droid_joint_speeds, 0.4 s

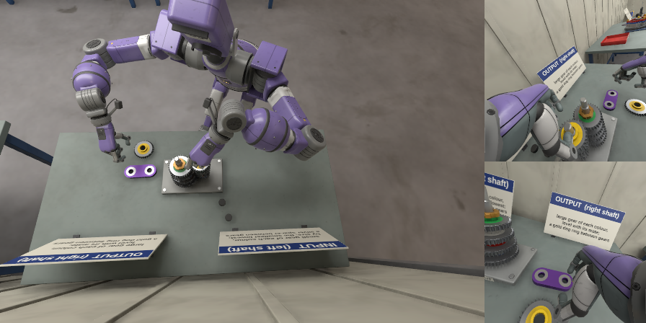R joints 95 68 -48 114 -97 65 -148, 528 -211 91, -8 31 -95, 96 27 1, 27, tips 16 18 107, 16 75 107, 6 44 74, -10 40 66. L joints 127 49 -57 120 83 -88 62, 485 89 225, -6 -25 -97, -97 23 0, 28, tips 16 -17 107, 16 -77 108, 6 -44 74, -10 -40 66. Torso joints 277. Base. Camera 711 290 944, -35 -8 -93, -36 93 6

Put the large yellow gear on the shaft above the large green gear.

[-0.25, 0.37, -0.01, 0.31, -0.06, -0.26, -0.03, 0.71, 0.000, 0.000, 0.000, 0.000, 0.000, 0.000, 0.000, 0.000, 0.000, 0.000, 0.000, 0.000, 0.00, 0.00, 0.00, 0.00, 0.00, 0.00, 0.00, 0.70, 0.000, 0.000, 0.000, 0.000, 0.000, 0.000, 0.000, 0.000, 0.000, 0.000, 0.000, 0.000, 0.000, 0.000, 0.000, 0.000]
